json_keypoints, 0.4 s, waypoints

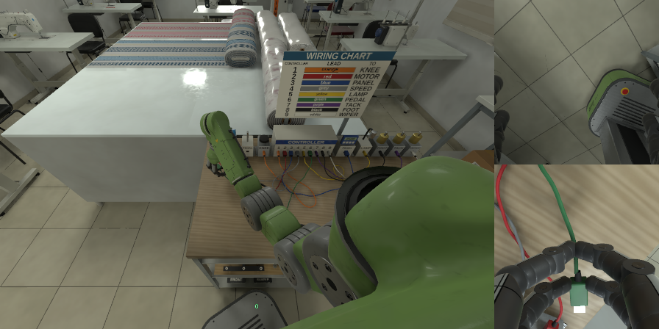R 596 -198 77, 3 1 -100, -3 100 0, 0, tips 19 -6 147, 18 4 146, -18 15 146, -18 -12 146. L 299 500 26, 0 0 -100, 38 -93 0, 126, tips 18 74 147, 18 -74 147, -18 -74 147, -18 74 147. Base. Head -30 50. Camera 100 -37 721, 56 -32 -76, -50 -87 0
{"right": {"points": [592.1, -198.3, 197.4, 596.0, -207.6, 77.4, 595.4, -187.6, 77.5], "thumb": [18.7, -5.8, 146.9], "index": [18.4, 4.2, 146.2], "middle": [-18.4, 14.9, 145.7], "ring": [-18.4, -12.3, 145.7]}, "left": {"points": [299.4, 499.8, 145.5, 326.6, 432.3, 25.4, 271.3, 567.5, 25.6], "thumb": [18.4, 74.0, 146.6], "index": [18.4, -74.1, 146.5], "middle": [-18.4, -74.1, 146.5], "ring": [-18.4, 74.1, 146.5]}, "base": [0.0, 0.0, 0.000], "head": [-0.524, 0.868]}

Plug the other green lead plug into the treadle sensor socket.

{"right": {"points": [585.8, -266.7, 199.6, 581.1, -274.5, 79.5, 588.4, -255.9, 79.7], "thumb": [18.5, 23.6, 127.5], "index": [18.4, -34.1, 117.1], "middle": [-18.4, -23.8, 121.1], "ring": [-18.4, 26.1, 120.6]}, "left": {"points": [299.6, 499.4, 145.7, 326.7, 432.0, 25.4, 271.4, 567.2, 25.9]}, "base": [-0.1, 0.0, 0.000]}
